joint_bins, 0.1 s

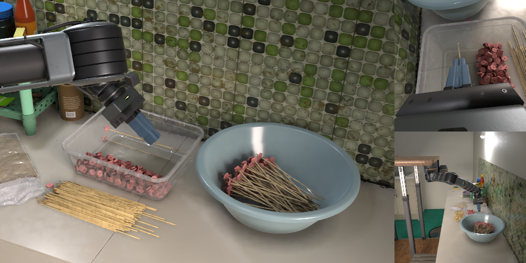R joints 61 98 -118 105 -123 96 139, 795 -320 80, 1 -75 -66, -100 0 -1, 1. Torso joints 241. Camera -210 -782 794, 80 28 -53, 36 -93 5

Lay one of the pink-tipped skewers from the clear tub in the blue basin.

129 130 130 129 130 129 127 0 128
